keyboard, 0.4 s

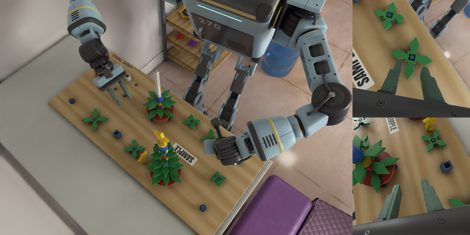R -207 885 598, 43 78 -45, -73 1 -68, 37. L 140 939 438, -6 85 52, 100 1 10, 35. Base. Camera 1007, 0 86 50, 100 1 0

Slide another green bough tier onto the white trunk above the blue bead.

R> a55 f23 i2 e16 j2
